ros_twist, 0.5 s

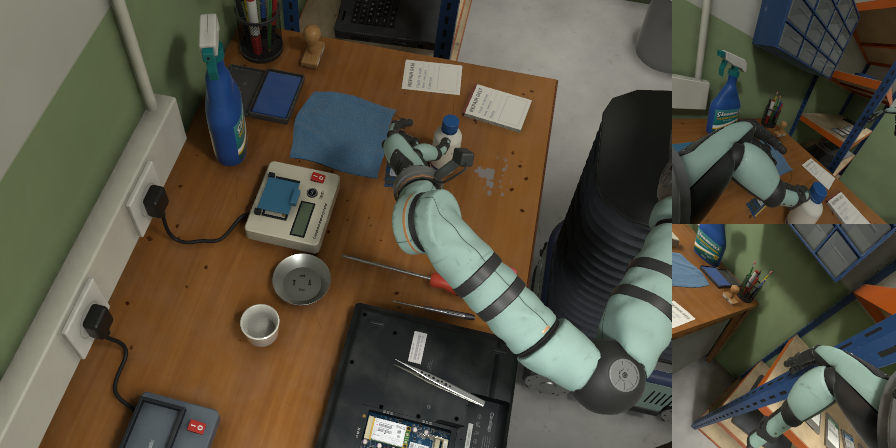R 488 -321 213, 0 0 -100, 100 0 0, 81, tips 13 -10 103, 18 89 104, 3 90 105. L 529 228 170, -31 -86 -40, -94 34 0, 32, tips 13 -9 104, 13 -70 105, 5 -37 62. Camera 471 926 1003, 14 -52 -84, -97 -26 -1

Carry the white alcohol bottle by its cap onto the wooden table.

right_twist: {linear: {x: -0.001, y: 0.000, z: 0.000}, angular: {x: 0.00, y: 0.00, z: 0.00}}
right_gripper: {position: 0.081}
right_thumb: {thumb_x: 0.000, thumb_y: 0.000, thumb_z: 0.000}
right_index: {index_x: 0.000, index_y: 0.000, index_z: 0.000}
right_middle: {middle_x: 0.000, middle_y: 0.000, middle_z: 0.000}
left_twist: {linear: {x: -0.001, y: 0.001, z: -0.003}, angular: {x: 0.00, y: 0.00, z: 0.00}}
left_gripper: {position: 0.032}
left_thumb: {thumb_x: 0.000, thumb_y: 0.000, thumb_z: 0.000}
left_index: {index_x: 0.000, index_y: 0.000, index_z: 0.000}
left_middle: {middle_x: 0.000, middle_y: 0.000, middle_z: 0.000}
